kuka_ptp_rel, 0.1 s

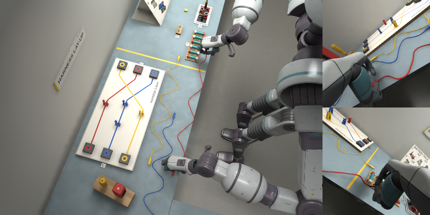R joints 65 62 -96 142 7 -84 88, 420 -188 68, 6 -10 -99, 100 1 6, 0, tips 23 47 133, 28 67 136, 9 54 86. L joints -22 42 19 124 30 -54 15, 426 499 14, 6 11 -99, -100 -3 -7, 13, tips 24 -34 134, 26 -82 135, 8 -55 93. Torso joints 545. Base. Camera 453 852 1495, 8 -41 -91, -96 -27 4

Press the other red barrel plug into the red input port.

R: PTP_REL {A1 0.01, A2 0.01, A3 0.01, A4 -0.04, A5 0.04, A6 0.05, A7 -0.01}
L: PTP_REL {A1 0.20, A2 -0.17, A3 -0.37, A4 -0.32, A5 -0.27, A6 0.23, A7 -0.05}
L: GRIP(13.7)
